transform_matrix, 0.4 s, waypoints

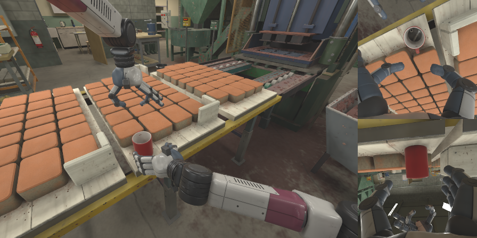R 550 241 878, 52 77 -37, -83 56 0, 103, tips 0 -61 145, 23 59 147, 0 60 147, -23 60 147. L 621 347 1012, 0 1 -100, -49 87 0, 48, tips 0 34 129, 23 -102 129, 0 -32 131, -23 -103 129. Camera 225 30 1284, 78 28 -57, 33 -94 0
right matrix: -0.208 -0.828 0.520 0.550 -0.304 0.560 0.771 0.241 -0.930 0.002 -0.368 0.878; gripper: 0.103; thumb: 0.000 -0.061 0.145; index: 0.023 0.059 0.147; middle: 0.000 0.060 0.147; ring: -0.023 0.060 0.147
left matrix: -0.870 -0.493 -0.001 0.621 -0.493 0.870 0.005 0.347 -0.002 0.005 -1.000 1.012; gripper: 0.048; thumb: 0.000 0.034 0.129; index: 0.023 -0.102 0.129; middle: 0.000 -0.032 0.131; ring: -0.023 -0.103 0.129

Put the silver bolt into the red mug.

done
